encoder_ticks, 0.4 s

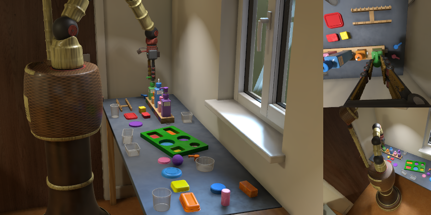R joints -29 37 34 73 -1 36 37, 593 315 955, 1 0 -100, 12 99 0, 23. Torso joints 394. Camera -248 -2188 1633, 32 89 -32, 94 -34 0
1715,2463,2430,2880,2042,2460,2465,23,394

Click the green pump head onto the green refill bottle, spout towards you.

1715,2479,2430,2870,2042,2455,2464,15,394
